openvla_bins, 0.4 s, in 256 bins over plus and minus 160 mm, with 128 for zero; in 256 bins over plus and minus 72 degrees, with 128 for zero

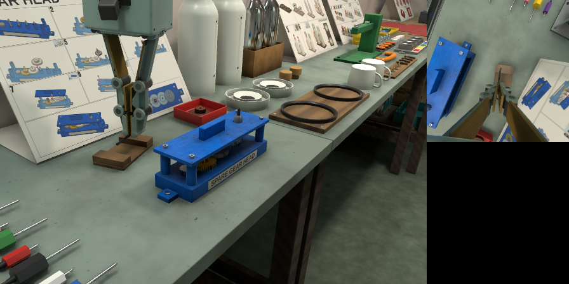R -142 -35 695, -5 90 43, -95 -18 27, 3. Base. Camera 331, 4 -91 -42

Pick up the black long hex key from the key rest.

144 84 104 127 130 129 1 128 128 128
